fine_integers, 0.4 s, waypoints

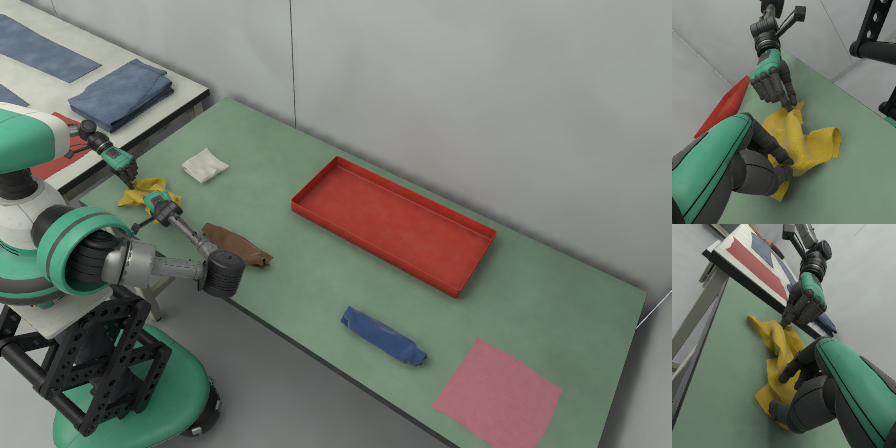R 375 70 22, 19 30 -94, 27 90 34, 12, tips 14 28 124, 15 66 125, 6 44 74, -10 40 66, -21 39 59. L 403 234 31, 0 -32 -95, -1 95 -32, 0, tips 12 -43 123, 17 -53 126, 6 -45 63, -10 -43 56, -22 -42 51. Base. Camera -218 -1026 1274, 55 36 -76, 58 -82 3
37453,6974,2174,4595,29239,4923,1243,1434,2757,12399,1541,6634,12544,640,4367,7419,-982,3998,6597,-2148,3912,5947,40312,23438,3089,-194,30978,-5159,0,1157,-4293,12349,1682,-5294,12607,650,-4498,6258,-994,-4311,5581,-2182,-4166,5065,0,0,0

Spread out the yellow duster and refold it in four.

37364,6907,1939,4610,29264,4891,1738,1530,2341,12479,1494,6624,12585,643,4324,7435,-972,4020,6584,-2114,3917,5986,40327,23577,3139,-197,30981,-5161,22,1987,-7942,10225,2477,-1260,10124,651,-4470,6268,-1007,-4337,5567,-2147,-4166,5061,82,4,-2
